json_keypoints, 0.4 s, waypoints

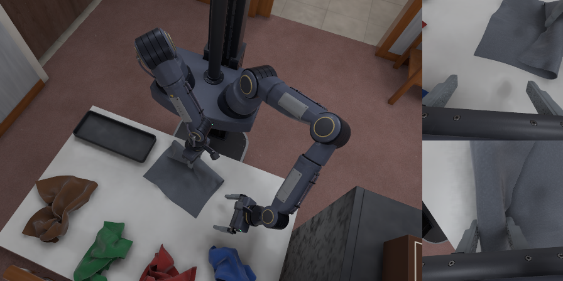R 341 64 828, 13 -4 -99, 95 -27 13, 40. L 500 244 856, 0 -71 -71, -100 0 0, 110. Base. Camera 798 261 1940, -45 -13 -88, -36 93 5
{"right": {"points": [326.0, 69.0, 947.2, 312.4, 72.6, 824.3, 370.0, 56.3, 832.2]}, "left": {"points": [499.5, 329.4, 940.8, 434.5, 244.4, 856.1, 564.5, 244.4, 856.1]}, "base": [0.0, 0.0, 0.000]}

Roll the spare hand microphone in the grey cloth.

{"right": {"points": [291.1, 79.5, 938.5, 305.2, 74.7, 816.8, 351.0, 60.9, 833.2]}, "left": {"points": [499.5, 329.5, 940.7, 434.6, 244.5, 855.9, 564.6, 244.6, 855.9]}, "base": [-0.2, 0.0, 0.000]}
